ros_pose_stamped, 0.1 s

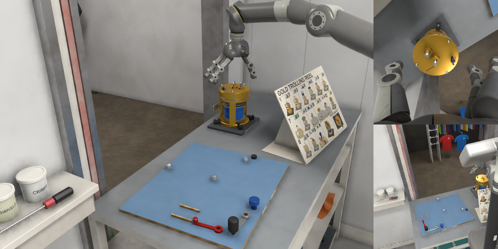R 807 -265 1034, 8 -7 -100, 64 77 0, 152, tips 0 -93 175, 30 123 158, 0 90 178, -30 123 158. Base. Camera 105 1147 1522, 52 -75 -41, -83 -55 -4
pose: {position: {x: 0.8074, y: -0.2648, z: 1.0338}, orientation: {x: 0.340, y: 0.939, z: -0.018, w: 0.047}}
gripper: {position: 0.1523}
thumb: {thumb_x: 0.0000, thumb_y: -0.0931, thumb_z: 0.1754}
index: {index_x: 0.0303, index_y: 0.1226, index_z: 0.1585}
middle: {middle_x: 0.0000, middle_y: 0.0902, middle_z: 0.1777}
ring: {ring_x: -0.0303, ring_y: 0.1229, ring_z: 0.1580}
base: {forward: 0.0000, left: 0.0000, turn_left: 0.000}

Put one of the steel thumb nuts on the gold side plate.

pose: {position: {x: 0.8075, y: -0.2649, z: 1.0347}, orientation: {x: 0.340, y: 0.939, z: -0.018, w: 0.047}}
thumb: {thumb_x: 0.0000, thumb_y: -0.0904, thumb_z: 0.1755}
index: {index_x: 0.0303, index_y: 0.1251, index_z: 0.1567}
middle: {middle_x: 0.0000, middle_y: 0.0877, middle_z: 0.1777}
ring: {ring_x: -0.0303, ring_y: 0.1239, ring_z: 0.1570}
